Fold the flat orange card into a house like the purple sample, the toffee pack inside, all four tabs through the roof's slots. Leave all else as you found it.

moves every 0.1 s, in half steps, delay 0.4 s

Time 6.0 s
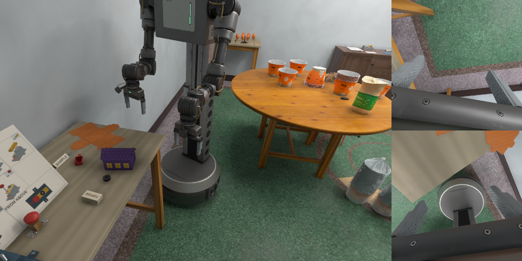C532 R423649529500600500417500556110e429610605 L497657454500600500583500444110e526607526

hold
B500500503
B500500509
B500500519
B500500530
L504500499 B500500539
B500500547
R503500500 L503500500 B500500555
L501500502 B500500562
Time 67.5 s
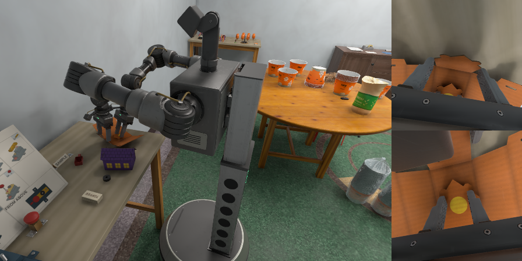C532 R403676506471591469426500568037e451586576 L389669491492599492426500568077e403573442

L489506488503500497500
L480512477506500495500
L468520467509500492500
L460526458511500491489
L458528455511500488500
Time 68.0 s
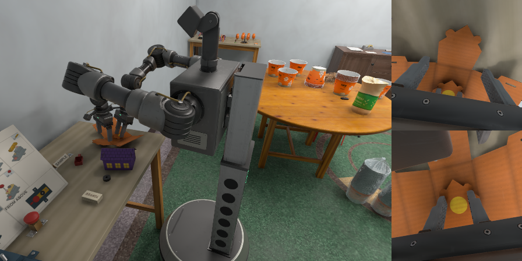C532 R403676506471591469426500568037e451586575 L390669492494600494426499568092e403573441

L459524456512500489476
L465520464509500492500
L473516473508500493500
L485508486
L495504494
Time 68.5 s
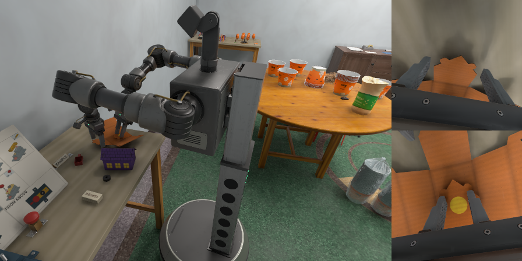C532 R403676506471591469426500568037e451586576 L382674483501600502427500568082e398577429

hold
L500500500500500500468
hold
hold
hold
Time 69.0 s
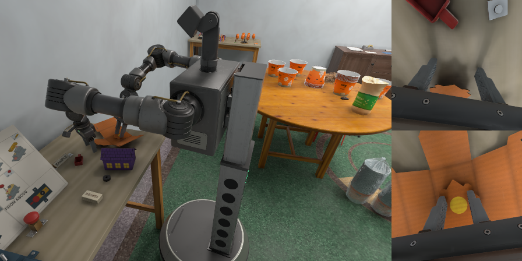C532 R403676506471591469426500568037e451586575 L376677477506600507427500568068e396580422

hold
hold
hold
hold
L504498505
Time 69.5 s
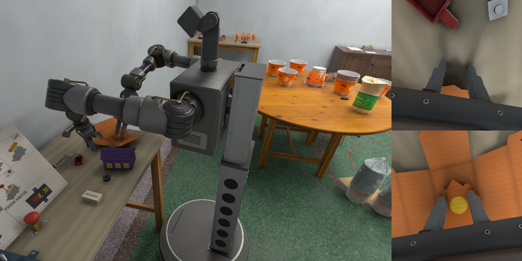C532 R403676506471591469426500568037e451586575 L376677477506600507427500568036e396581422

L509494508498498501500
L512492511
L512490511
L511484512
L511476512e504480507
L512474514503500497500e504478505
L512476514508500493500
L513480515512500487500
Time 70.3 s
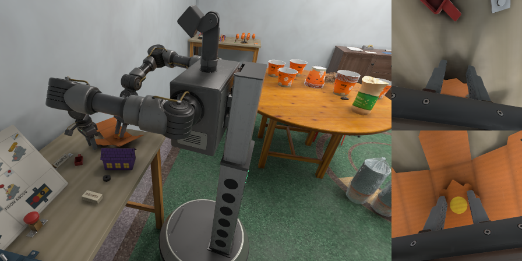C532 R403676506471590469426500568037e451586575 L378676479505600506426500567036e396580423

L516478518518500481500
L526472530523500480500
L540464542523500480500
L550470554523500480500
L551484559520500480500
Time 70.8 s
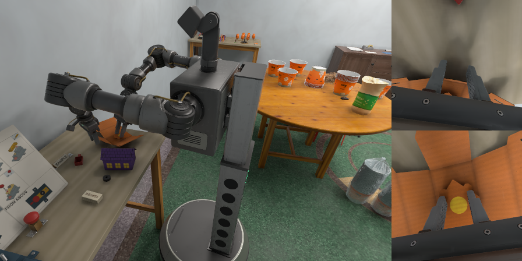C532 R403676506471590469426500568037e451586575 L381670483510599511426500567036e396576422

L548502554514500485500
R501502502 L538510544
R501498502 L527512527
R503490503500498500500 L512506514
R505478506 L504504505
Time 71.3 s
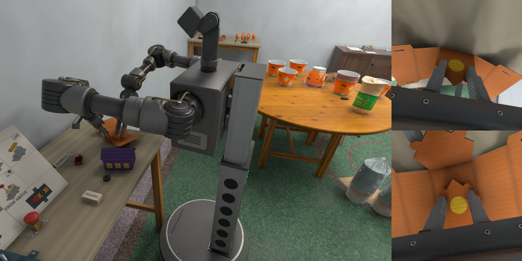C532 R403676506471590469426500568037e451586575 L391663493526592529426500567036e395579418

R509470511
R513464515 L501502502
R519462518e517468522
R518466521e517466520 L503502503
R517476520 L505504503
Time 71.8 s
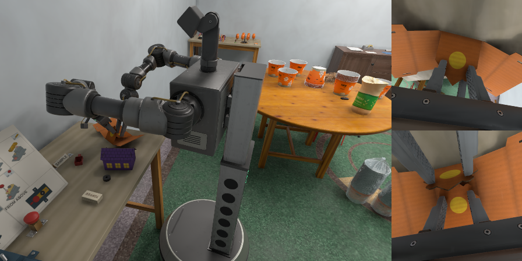C532 R403674506471591469426500567037e451584576 L397665500529591531426500567036e395582421

R513486515 L509510508
R508490509 L512516514
R507494505 L516524518
R507496508 L516528518
R516492518 L515530517
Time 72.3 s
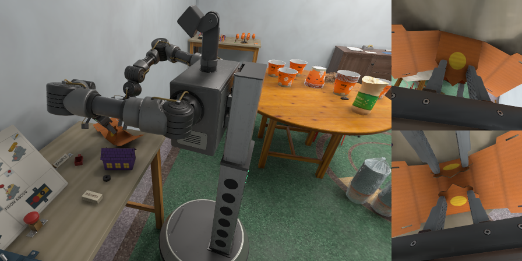C532 R407666511471590469426500567037e455577581 L397666500529591531426500567036e396583422

R528486532 L511530512
R536484538503500497500 L509524508
R536482538508496493500 L507520505
R527462527509488495500 L503514503
R516440515509480498500 L501510502
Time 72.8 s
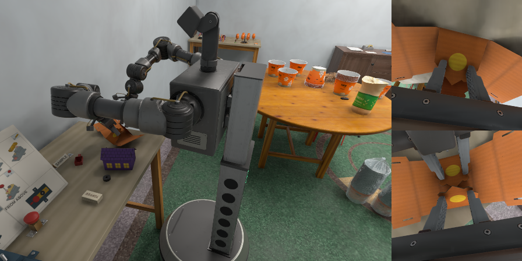C532 R410664514471591469426500567037e459575586 L401672505529591531426500567036e396588426

R509438508510472499500e512440492
R505454503510466499500 L503504500
R499474498510462499500
R496488495510462499500
R493496495511462501500
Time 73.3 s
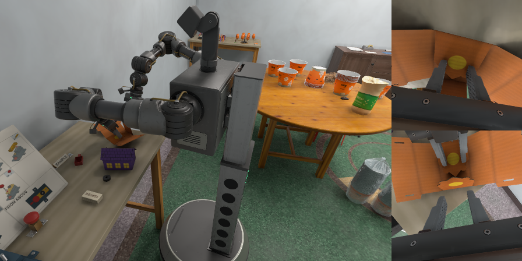C532 R416656521476593471421498561037e464568590 L402676506529591531426500567036e396590427

R496498495511462501500
R496496495511462501500
R496496495511462501500
R495496497511462501500
R495496497511462501500e487476467
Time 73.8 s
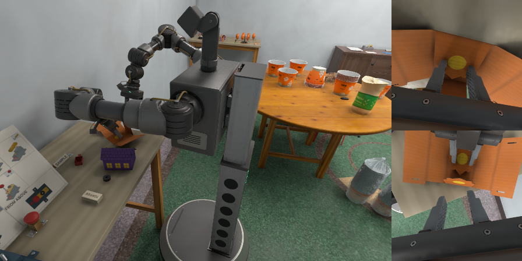C532 R417649521484595474406494533037e463560585 L402676506528591531426500567036e397591427

R495496497508468501500
R495496497508474501500
hold
R500500500503494500500
hold
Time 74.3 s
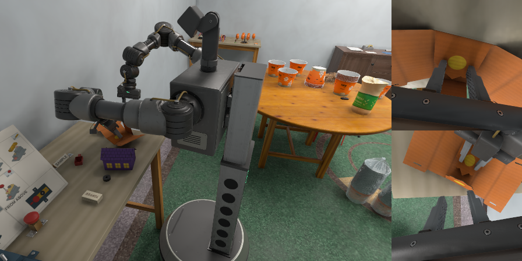C532 R416648520492597479400492500037e459556578 L402676506528591531426500567036e397591427

hold
hold
hold
hold
hold
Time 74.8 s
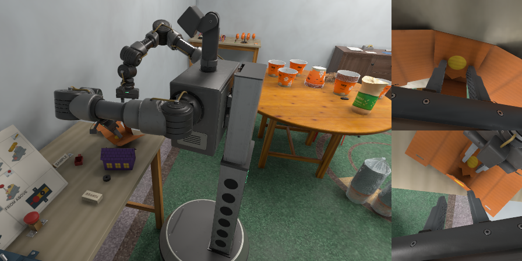C532 R415648520494598482401492487037e458554575 L402676506528591531426500567036e397591427

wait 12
L500500500
L500488497e500486497
L498470494e496470493
L485452483e497462481
L474442470
L460450455
L452462449
L452474449497500503500
L458476452494500505500
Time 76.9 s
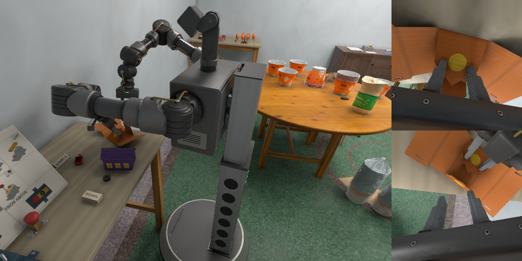C532 R415648520494598482401492487037e458554575 L401670504528591531426500567036e396586425

L465460457494502505500
L470442454495504504503
L484442439498512507500
L501456419497522508505
L516476403496530511500e507456430
